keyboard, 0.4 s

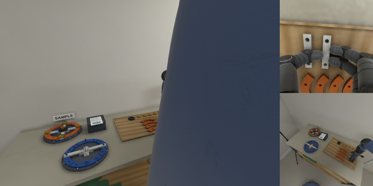R 203 479 920, 0 100 0, 37 0 -93, 12, tips 0 -19 158, 15 16 160, -15 16 160. Base. Camera 491, 0 26 97, 100 1 0

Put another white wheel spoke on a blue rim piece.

> a1 r10 x12 thumb 0 2 -1
